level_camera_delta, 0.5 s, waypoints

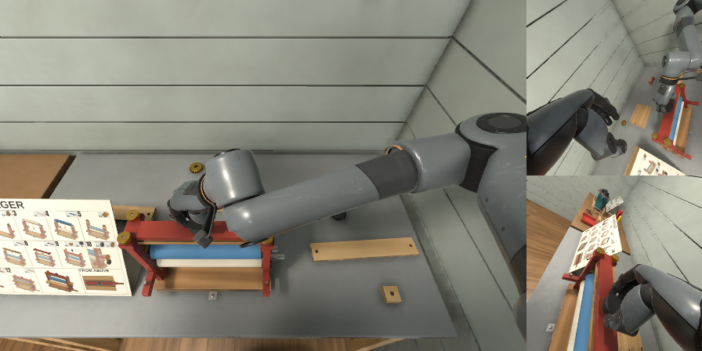R -141 478 260, 1 100 0, -90 1 44, 30, tips 15 23 123, 26 70 124, 6 69 124, -14 42 56. L -351 162 248, 0 100 1, -57 1 -82, 37, tips 17 -20 124, 26 -74 125, 6 -74 125, -13 -40 67. Base. Head 0 50. Camera 770, 0 77 64, 100 0 0

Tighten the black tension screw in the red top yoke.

R497499499501600501485t504522494i499488497m500490496r500500500 L499500499500500500501t501500500i500500500m500500500r500500500 B500500500
